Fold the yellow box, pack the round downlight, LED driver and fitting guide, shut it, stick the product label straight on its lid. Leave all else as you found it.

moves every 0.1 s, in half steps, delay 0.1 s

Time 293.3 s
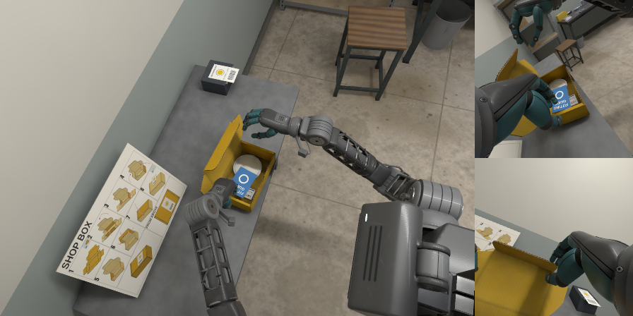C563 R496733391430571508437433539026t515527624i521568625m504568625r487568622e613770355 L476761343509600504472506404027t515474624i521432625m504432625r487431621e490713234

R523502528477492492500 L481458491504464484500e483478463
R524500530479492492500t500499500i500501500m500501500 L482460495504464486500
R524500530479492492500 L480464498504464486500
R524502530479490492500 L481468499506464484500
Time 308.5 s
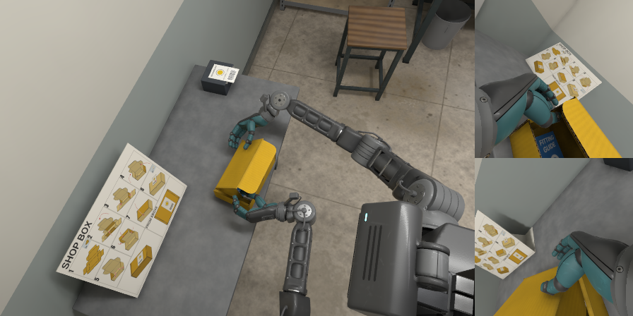C563 R484768397461524411428553545063t517508625i521586625m504586625r487587621e594752376 L485765346435519574575500566018t515468624i521435625m504436624r487435622e521757240

Rt495499499 L551500474490506507500e494510479
L569508481480512517500t500501500i500501500e504516480
Rt495499500 L581510490473516521500m500501500e521526481
Rt495499500 L580508495471516521500t500499500i500502501m500502500r500502500e529528485
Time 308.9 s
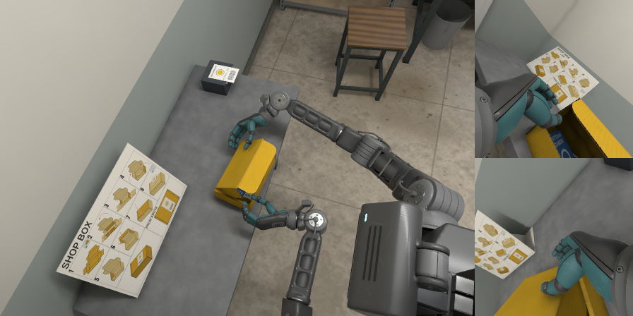C563 R484768397462524411428553545063t516508624i521586625m504586625r487587621e593752376 L495764341437521575578508563023t515471624i521434625m504434625r487434622e521760235

L576500502471516521500t500495499i500499500e530524489
Rt494499500 L571494506471516521500t500497500i500502500m500503500r500503500e525516494
L564488512471516521500t500497499m500501499e522512497
L560484517471518521500t500499500i500503500m500503500r500503500e517508501
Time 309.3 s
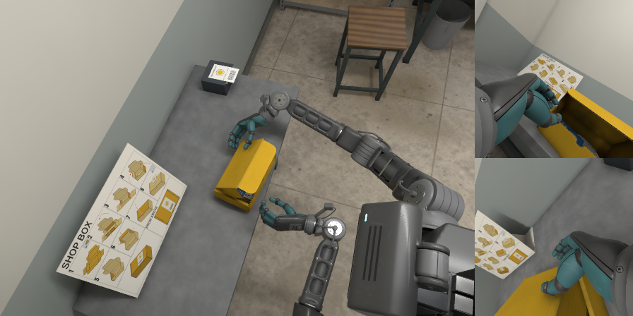C563 R484768397461524411428553545063t516508624i521586625m504586625r487587621e593752376 L510765341442528577581531550018t515468624i521435625m504436625r487436622e527765232

L553480522471518521500i500500499m500501500e510504505
Rt494499500 L547478525473518521500t501495499i500502499m500502500r500503500e507500510
Rt493499499 L540476530473516521500t500501500i500499500m501500500e502492514
L535474533471516521500t500497499i500502500m500501499r500503500e503492516
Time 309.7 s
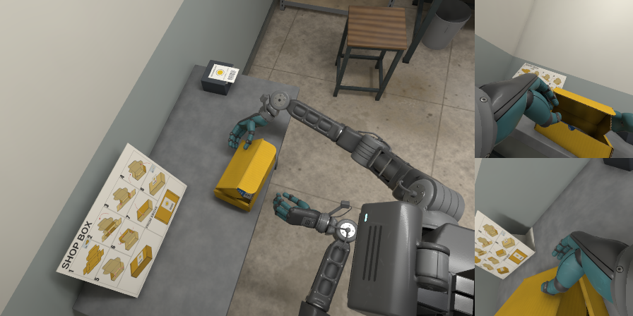C563 R484768397461524411428553545063t516508625i521586625m504586625r487587621e593752376 L521762345447535577580551532014t515467624i521437624m504438625r487439622e529766233

L526472538471516521500t500499501i500502501m500504500e498486520
L520472540470518519500r500503500
Rt493499500 L513472544470518519500t500499501i500503501m500504501
L508472546471518521500t500497500i500505500m500505500r500505500
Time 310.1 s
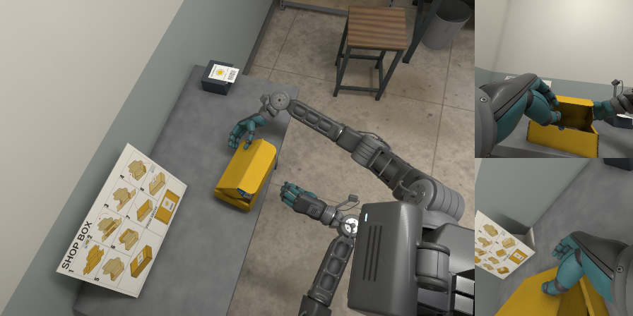C563 R484768397461524411428553545063t516508624i521586625m504586625r487587621e593752376 L526757352450543575574567511010t515465624i521439625m504441625r487442622e529763237

L501474550473518521500t500496500i500505500m500505500r500505500
L495474552473518521500t500496500i500506500m500505500r500505500
L485478555471516521500t500496500i500506500m500504500
Rt493498499 L478480557471516521500t500496500r500502500e474456531
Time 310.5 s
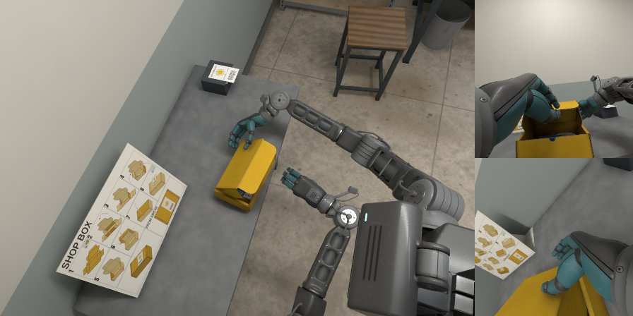C563 R484768397461524411428553545063t516508625i521586625m504586625r487587621e593752376 L527752362452550572563577488000t515461624i521444626m504447625r487447622e525757243

L472484559470518519500t500497499i500503499e471452530
Rt492498499 L464488559472518519500t500492498i499506498m500503499e473450527
L456492561472518519500t501487495i499508497m500504498
L451496561472516519500t500494498i500505498m500502499
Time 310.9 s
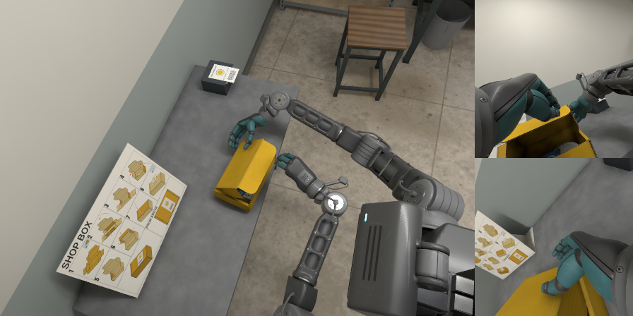C563 R483768397461524411428553545063t515508624i521586625m504586625r487587621e593752376 L521749374452558566549580466000t515459624i521448626m504450625r487449622e520748249

L466498540481512514500t501497499i500504499m500500499
L486500515
L500502500
Lm500501500
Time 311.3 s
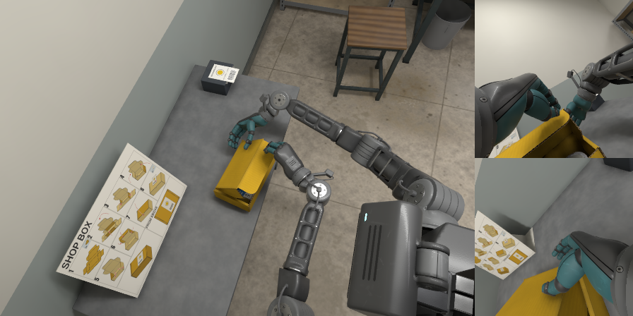C563 R483768397461524411428553545063t514507624i521586625m504586625r487587621e593752376 L514748382451561562538579452000t515458624i521448626m504450624r487449622e518741252

Rt494499499
Lt500497499i500503499
Rt498500500r500499500 L500508500
R506504498 L496522501500502500500
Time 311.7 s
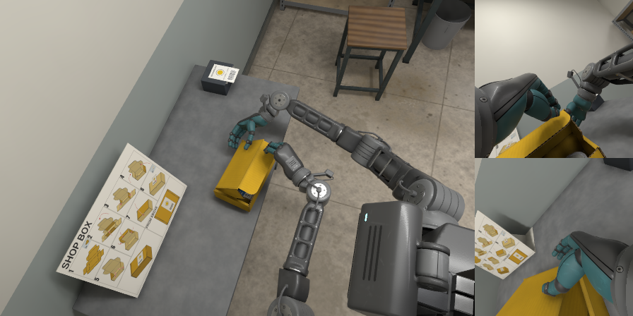C563 R484768397461524411428553545063t514507624i521586625m504586625r487587621e593752376 L514748382451561562538579452000t515458624i521448626m504450625r487449622e518741252

L494534502
R503504497502500501500t497500500 L494538500500502500500
R501502498 L499538498
L505538496e503508497
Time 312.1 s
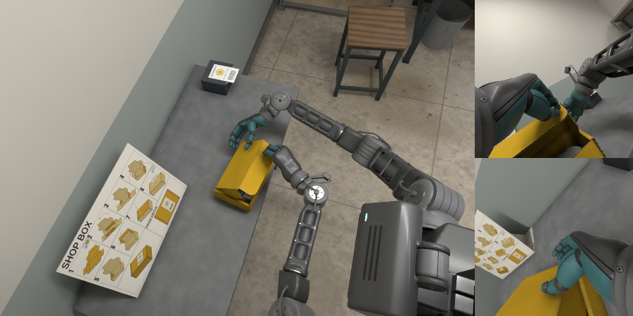C563 R484768397461524411428553546063t516508625i521586625m504586625r487586621e594752376 L513754382452561563537579452000t515458624i522448626m504450625r487449622e519743252

R501500498501498504500 L507540496
R502500499504498507500t499500500 L505540496
R504500499507498510500t502500500 L500538500
R505500496508500512500 L489534505
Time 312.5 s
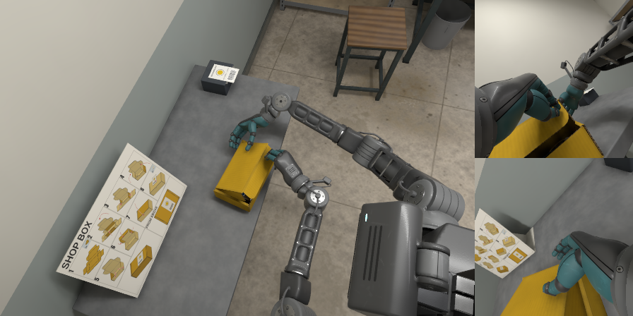C563 R485769397461525411426550546063t513508624i521586625m504586625r487586621e595753376 L515761382452561563537579452000t515458624i522448626m504450625r488450621e520745251

R505502496505500511500 L481526508
Rt501500500 L483514505
L489506503
hold
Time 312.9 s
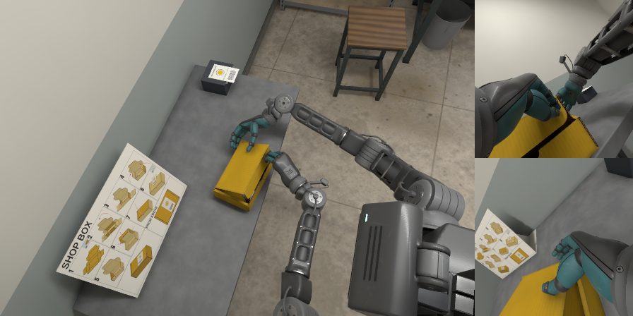C563 R485769396460526412423543547063t515508624i521586625m504586625r488588621e597755374 L513765382452561563537579452000t515458624i522448626m504450625r488453620e522746252

Lt501496499
Rr500497500
hold
hold
Rr500496500
hold
Lt500497499
Rr500496500
hold
Rr499495500
hold
hold
hold
Rr500495500
hold
Rr500494500
hold
hold
hold
hold
hold
hold
hold
Rr500494500
hold
hold
hold
hold
hold
hold
hold
hold
hold
hold
hold
Rr500493500
hold
hold
hold
hold
hold
hold
hold
hold
hold
hold
Rr500494499
hold
hold
hold
hold
hold
hold
Rr500494500
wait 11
Rr500493501
hold
hold
Rr500493500
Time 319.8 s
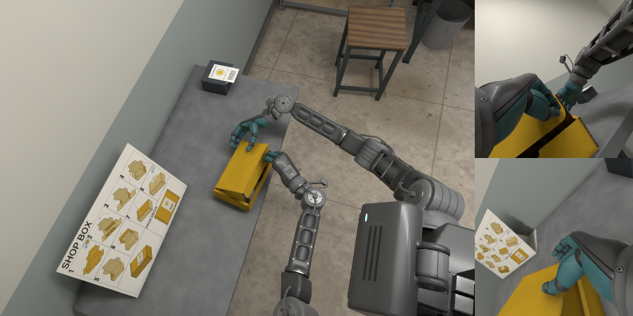C563 R485769397460526412423543547063t515508624i521586625m504586625r488586622e596755374 L513765383452561563537579452000t515458624i522448626m504450625r488453620e522746252

hold
Rr500493499
hold
Rr500494499
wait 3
R503502497504498505500 L494516500
R505502496507498510500 L494528502e500494506
R507504496508500512500 L496528499e500492506
R507504496510500512500 L498516499e499494504
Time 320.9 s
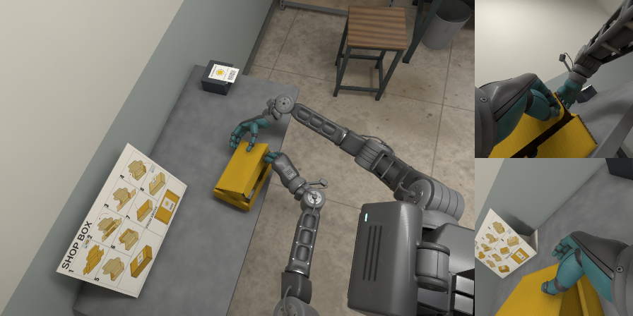C563 R485769396460526412421539548062t516508625i521586625m504586625r488586622e597756374 L513768383452561563537579452000t515458624i522448626m504450625r488453620e522746252

R509506495510500514500t497499500 L499512498e499496502
R509508495510498514500 L499514498e497496503
R506508494508498514500t495499500 L501510498e499496502
R506508494508500514500t493498499r500495499 L503510495
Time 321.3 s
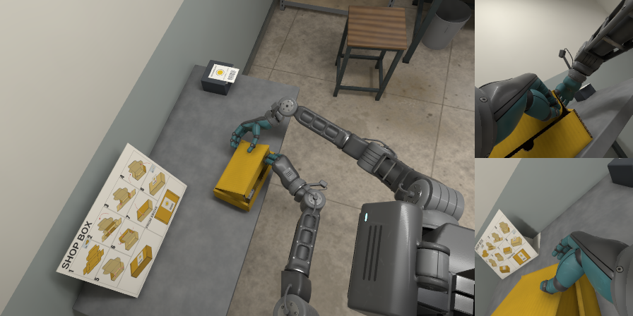C563 R486770396458528414418529550061t519510625i521586625m504586625r487585622e599758372 L513770383452561563537579452000t515458624i522448626m504450625r488453620e522745253

R508510493511500515500t492497499 L503508495
R508512493511500515500t491497499 L503508495
R508512493510500514500t490496500r500496500 L505506496
R508512493508500514500t488496500r500497500 L505502496
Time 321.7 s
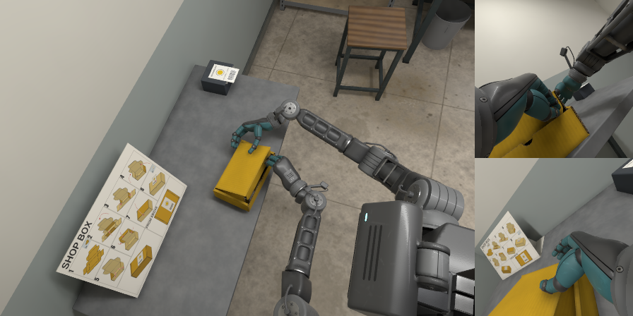C563 R487770395455528415415517550060t520510624i521586625m504586625r487585621e600760369 L514772382452561563537579452000t515458624i522448626m504450625r488454620e522745252

R508514493508500514500t487495499 L507502496
R508514493508500512500t487495499r501497500 L505502494
R506512494506500506500t487494499 L503502495
Rr501498500
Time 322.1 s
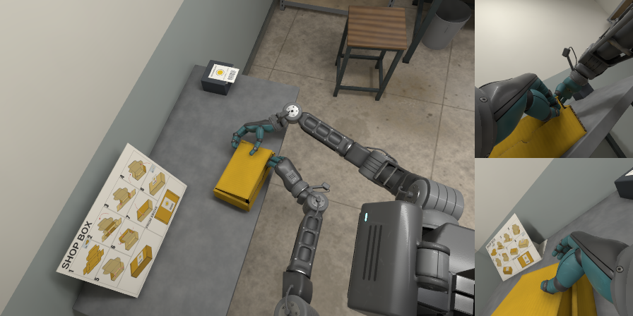C563 R488771395452528417414507551061t518510624i521586625m504586625r487585621e601763366 L515773381452561563538579452000t515458624i522448626m504450625r488453620e522746252

R503508497t488494499
Rt488493498r500498500
hold
Rt488493498
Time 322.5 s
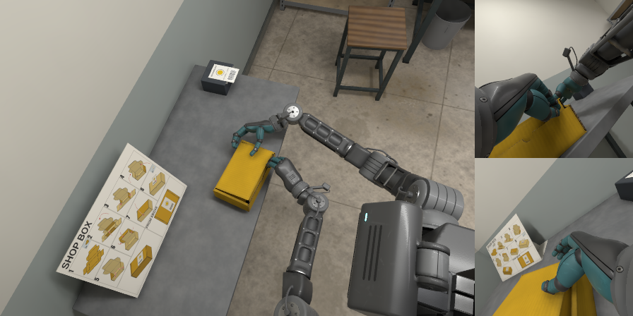C563 R488771395452528417414506551061t516510625i521586625m504586625r488585621e601763366 L516773381452561563538579452000t515458624i522448626m504450625r488453620e522746252

hold
Rt488493498r500499500
Rt488492498
hold
hold
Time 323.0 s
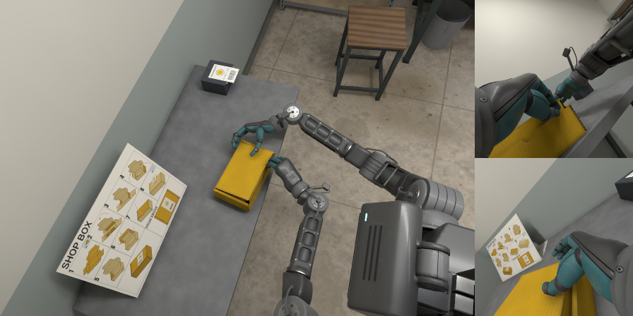C563 R488771395452528417414506551062t515509624i521586625m504586625r488585621e601763366 L516773381452561563538579452000t515458624i522448626m504450625r488453620e522746252

Rt493495500i500499500r500500501
Rt499505501i500495500m500498500
Rt501513500i500492500m500496500r500499500
Rt500515499i500491500m500495500
Rt499509499i500497500m500498500r500499499 L500498500498500501500
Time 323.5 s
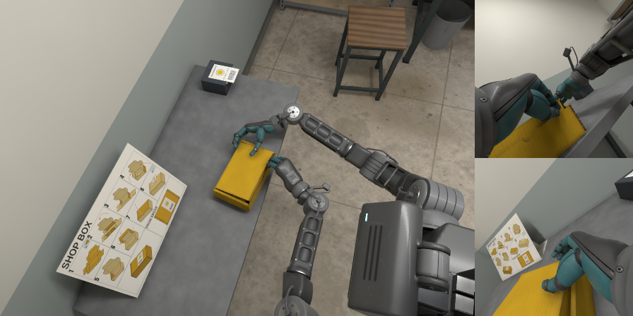C563 R488772395452529417414506551051t517515625i521580625m504583625r488587622e601763366 L516773381452561563538579452000t515458624i522448626m504450625r488452620e522746252

Rt499505499i500494499m500493499
Rt499501500m500492500
Rt499499500i500497500
R502502499500500500500
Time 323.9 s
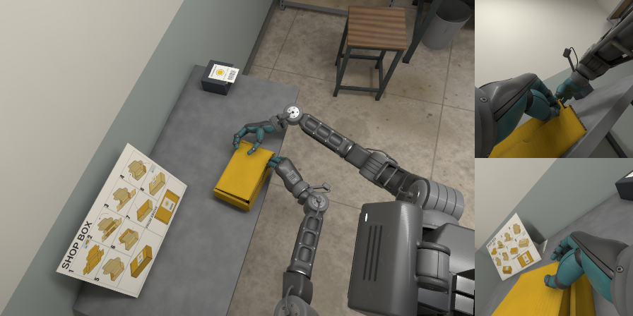C563 R488772395452529417414505551039t516522624i521573625m505580626r488587621e601763365 L516772381452562562538579451000t515458624i522448626m504450625r488453620e522746252

Rt499498500m499494499
Rt499498500
Rt499497500m499495499
Ri500501500
hold
hold
Rt499498500
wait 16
L516486483m501500500r499496501e497520482
Rt499498500 L528472467t500500499i499499499m500497500r499494501e496536466
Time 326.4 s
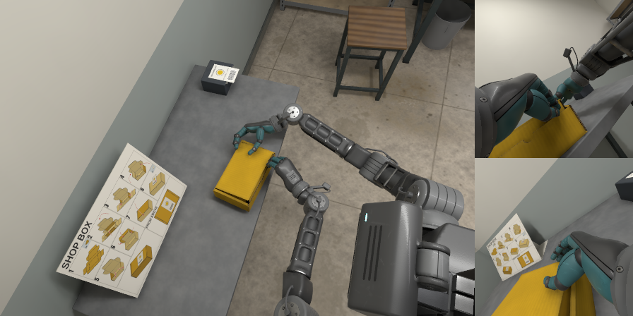C563 R488772395452529417414505551043t516520624i521575625m504580626r488587621e601763365 L516772381452562562538579451000t515458624i522448626m504450625r488453620e522746252

R503506497503500503500t499496501i500503501m500498500 L525462459t500505500i500495499m500493500r500492501e491532463
R505508496504500507500t499494500i500506500m500501499r500498500 L509462468t500505500i500492500m500493500r500493500
R505508496505500511500t498489501i500511500m500507500r500501500 L499462475t500507501i500493500m500492501r500493500
R505510496505500511500t497492500i500505499m500503499r500497500 L497464476t500506500i500494500m500494500r500494500
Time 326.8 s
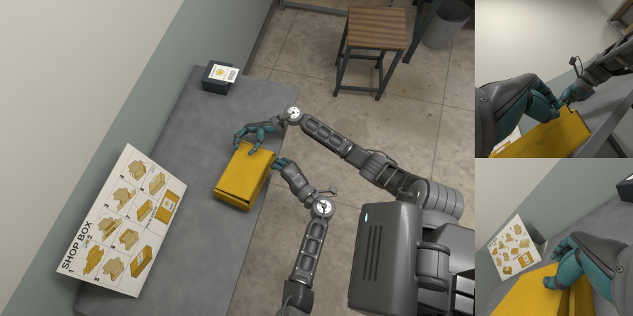C563 R488772395451529417414502551045t518519624i521577626m504580626r488586621e601764365 L519766375452562562538579451002t515462624i521444625m504445625r487444622e520751246

R505510494507500510500t495487500i500506500m500506500r500502500 L499464475t500505500m500495500r500495500
R505512494507500508500t494487500 L499464475t501505500i500496500m500495500r500495500
R503510497t493487499 L497464476i500497500
R502514499t491488499i500502500 L495466476
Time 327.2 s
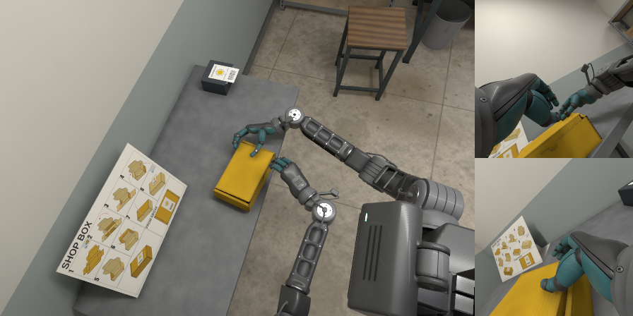C563 R489773394449528419414494551060t520511624i521586625m504586625r488587621e601766362 L519758370452562562537579451015t515468624i521438625m504438625r487437621e517751242

R502514499500498500500 L497478484e485494492
R501514498t490493499 Lt500501500
Rt491496499
R502508499
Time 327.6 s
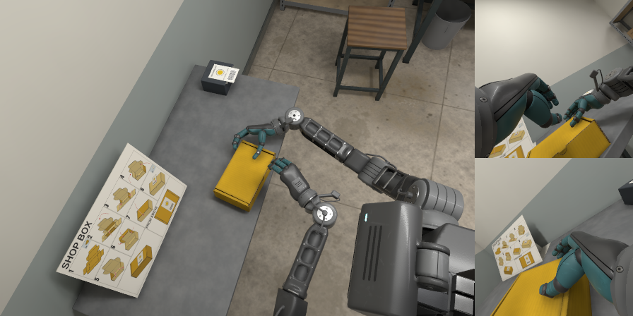C563 R489774394450528418414493551069t518503624i521587625m504587625r488587621e600766362 L518754367452562562538579451019t515470624i521436625m504436625r487435621e514750240

Rt490498499
hold
R502508499502500499500t489499499
Rt488499499
Rt488500499
R503494503t487501499
R505468509502500499500t487502499
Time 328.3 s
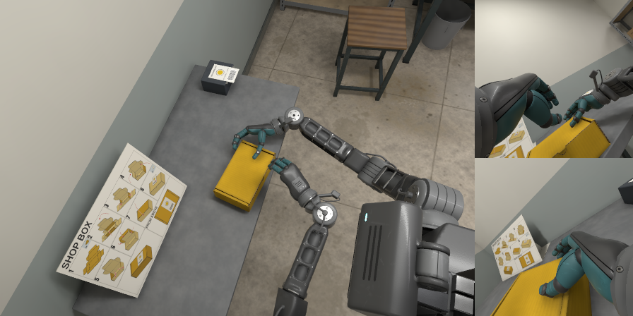C563 R489774394450528418414494550069t518503624i521587625m504587625r488587621e600766362 L518754367452562562538579451020t515471624i521436625m504436625r487435621e514750240

R507444517m500501500r500501500
R507430523500500500500t497501500
R503442518500500500500t507501501
R500470508t509501501
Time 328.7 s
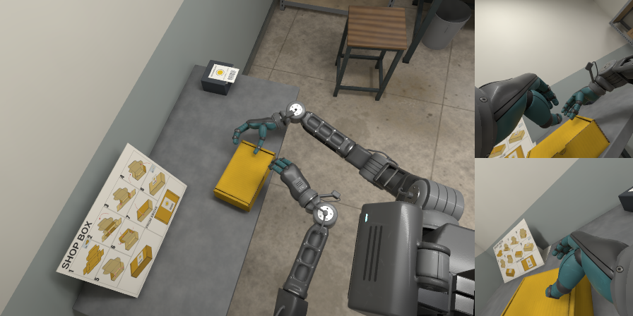C563 R490766397450528418414495550068t506505623i521587625m504587625r488588621e601764365 L518754367452562562538579451020t515471624i521436625m504436625r487435621e514750240

R500492500
hold
hold
Rt501500500 B501500500
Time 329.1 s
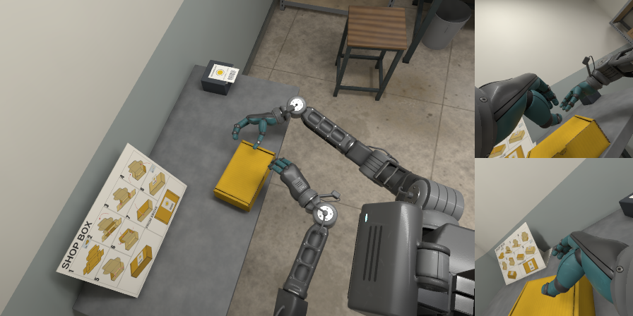C563 R490762398450529418414495550067t514505624i521587625m504588625r488588621e601763367 L518754367452562562538579451020t515471624i521436625m504436625r487435621e514750240

B510500500
B525500500
B539500500
B545501500
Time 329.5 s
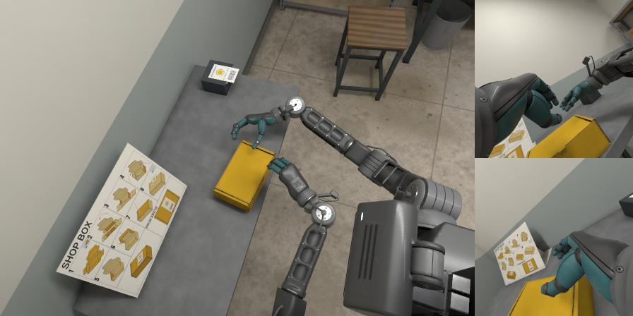C563 R488763399450529418414495551067t515505624i521587625m504588625r488588621e598763368 L516754368452562562538578451020t515471624i521436625m504436625r487435621e510750242

B541501500
B526500500
hold
hold
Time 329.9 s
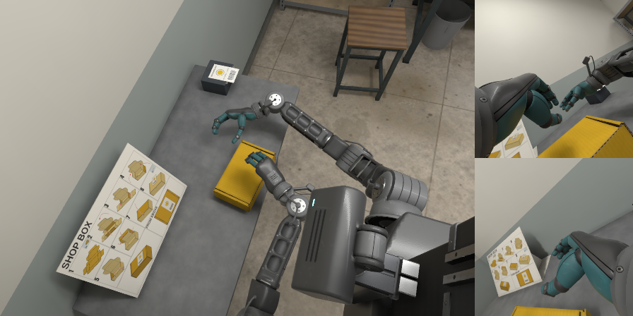C563 R470761405450528418414494550067t515505624i521588625m504588625r488588621e583763373 L498753373452562562537579451020t515471624i521436625m504436625r487435621e495750247

hold
hold
hold
hold
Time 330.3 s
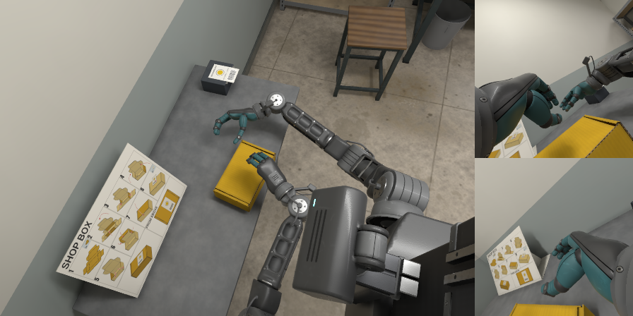C563 R472762404450528418414495550067t515505624i521588625m504588625r488588621e583763373 L500754373452562562538579451020t515471624i521436625m504436625r487435621e496750247

hold
hold
hold
hold
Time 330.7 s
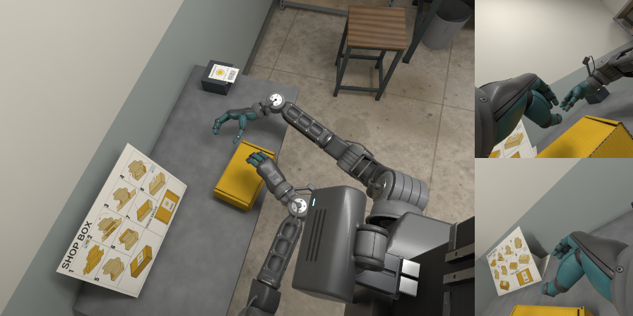C563 R472762404450529418414495550067t515505624i521588625m504588625r488588621e583763373 L500754373452562562538579451020t515471624i521436625m504436625r487435621e496750247

R509502522515506502500t500504500i500497500m500497500r500497500 L491500498492508502500t500501500i500499500r500499500
R518504547528514504500t500509500i500495500r500494500 L482500495483514505500i500498500m500499500
R523506562537518504500t500504500i500496500m500496500 L473498494479518506500t500501500r500499500
R520506561537518504500t500504500i500495500m500495500r500495500 L475498495479518506500t500501500m500498500r500499500
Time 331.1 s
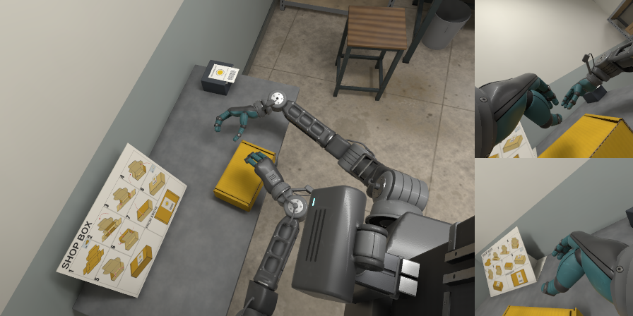C563 R473762409447535423416489553061t515509624i521585625m504586625r488585621e584762374 L498754373454564561534577445021t515471624i521435625m504435625r487435621e493748245

R522506558537516504500t500504500i500495500m500495500r500495500 L478498496479518506500t500501500
R522506558537516504500i500495500m500495500r500495500 L478500496477518507500t500502500i500499500r500498500
R522508558539518503500t500504500i500495500m500495500r500495500 L476500497476518505500r500499500
R522508558537518504500t500504500i500495500m500495500r500495500 L475500495476518505500i500498500m500499500r500498500
